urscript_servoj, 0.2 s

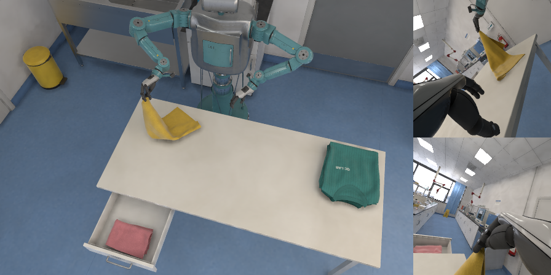R joints 114 48 -118 111 15 -72 129, 638 -269 1152, 70 5 -71, 62 -53 58, 0, tips 1 57 119, 19 31 117, 11 59 128. L joints 92 73 -130 136 164 32 -90, 381 191 933, 28 -20 -94, -76 56 -34, 70, tips 15 -4 124, 21 -89 125, 4 -89 125. Torso joints 348. Base. Camera 1677 421 2678, -49 -17 -85, -28 96 -3
servoj([1.9907, 0.8413, -2.0673, 1.9313, 0.2583, -1.2565, 2.2557]) # right
rq_move(255) # right
set_thumb([0.001, 0.057, 0.119]) # right
set_index([0.019, 0.031, 0.117]) # right
set_middle([0.011, 0.059, 0.128]) # right
servoj([1.6101, 1.2687, -2.2717, 2.3790, 2.8646, 0.5564, -1.5757]) # left
rq_move(69) # left
set_thumb([0.015, -0.004, 0.124]) # left
set_index([0.021, -0.089, 0.125]) # left
set_middle([0.004, -0.089, 0.125]) # left
set_torso([0.348])
set_base([0.000, 0.000, 0.0000])

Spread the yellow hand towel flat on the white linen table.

servoj([1.9764, 0.7996, -2.0469, 1.9334, 0.2697, -1.2994, 2.2624]) # right
set_thumb([0.019, 0.081, 0.106]) # right
set_index([0.018, 0.028, 0.114]) # right
set_middle([0.005, 0.039, 0.118]) # right
servoj([1.6101, 1.2683, -2.2718, 2.3798, 2.8651, 0.5574, -1.5761]) # left
rq_move(68) # left
set_index([0.021, -0.090, 0.125]) # left
set_base([0.001, -0.014, 0.0003])
